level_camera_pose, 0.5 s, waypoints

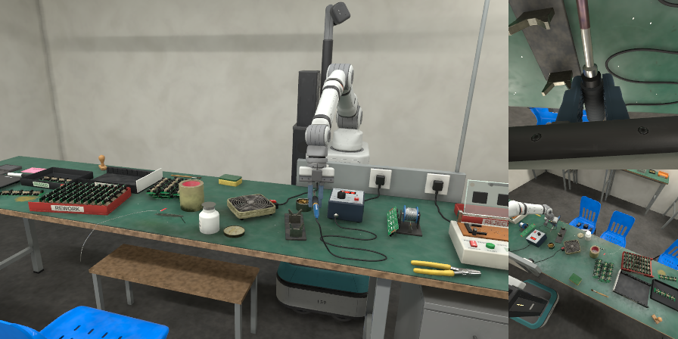R 202 464 1115, -3 97 -23, 99 0 -12, 19. Base. Camera 569, 0 30 95, 100 0 0
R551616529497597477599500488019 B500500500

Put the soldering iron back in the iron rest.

R536629532498597476600500494000
